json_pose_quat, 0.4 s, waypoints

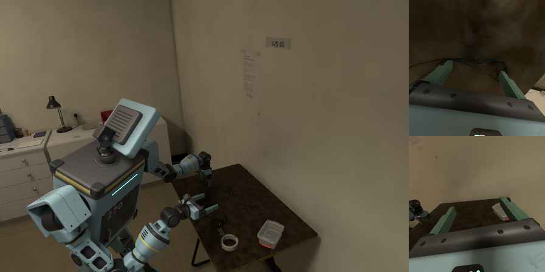R 456 195 305, 53 85 -8, 85 -53 0, 100. L 189 752 12, -1 -1 -100, -77 64 0, 105. Camera 886 -737 1084, -38 84 -39, 92 39 -7
{"right": {"position": [0.456, 0.195, 0.305], "rotation": [0.328, -0.643, -0.358, -0.592], "gripper": 0.100}, "left": {"position": [0.189, 0.752, 0.012], "rotation": [0.008, 0.423, -0.906, 0.003], "gripper": 0.105}}

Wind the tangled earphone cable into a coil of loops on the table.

{"right": {"position": [0.457, 0.195, 0.304]}, "left": {"position": [0.195, 0.742, 0.006], "rotation": [0.011, 0.316, -0.949, 0.004], "gripper": 0.110}}
